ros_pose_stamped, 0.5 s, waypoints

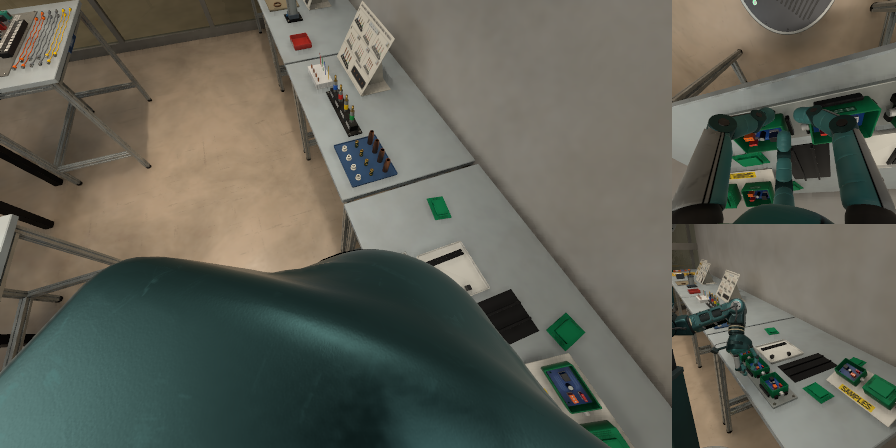R 131 -238 89, 8 -20 -98, 100 -1 8, 27, tips 0 -22 153, 19 11 152, -19 11 153. Base. Camera 84 27 859, 39 19 -90, 43 -90 0
pose: {position: {x: 0.1306, y: -0.2376, z: 0.0894}, orientation: {x: 0.710, y: 0.696, z: -0.040, w: 0.099}}
gripper: {position: 0.0269}
thumb: {thumb_x: 0.0000, thumb_y: -0.0217, thumb_z: 0.1525}
index: {index_x: 0.0190, index_y: 0.0110, index_z: 0.1525}
middle: {middle_x: -0.0187, middle_y: 0.0108, middle_z: 0.1525}
base: {forward: 0.0000, left: 0.0000, turn_left: 0.000}

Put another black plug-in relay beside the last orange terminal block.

pose: {position: {x: 0.3212, y: -0.2660, z: 0.0716}, orientation: {x: 0.539, y: 0.832, z: -0.011, w: 0.132}}
thumb: {thumb_x: 0.0000, thumb_y: -0.0220, thumb_z: 0.1528}
index: {index_x: 0.0193, index_y: 0.0107, index_z: 0.1524}
middle: {middle_x: -0.0188, middle_y: 0.0109, middle_z: 0.1525}
base: {forward: -0.0002, left: 0.0000, turn_left: 0.000}
